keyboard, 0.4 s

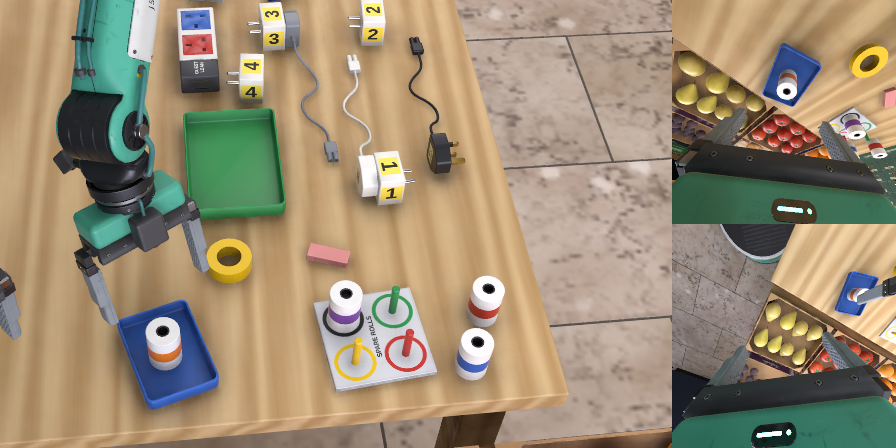R -299 895 521, 0 100 0, 69 0 72, 110. L -143 1021 702, 21 94 -28, 77 1 63, 110. Camera 1169, 5 79 62, 100 -6 0

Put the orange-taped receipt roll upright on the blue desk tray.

L> r18
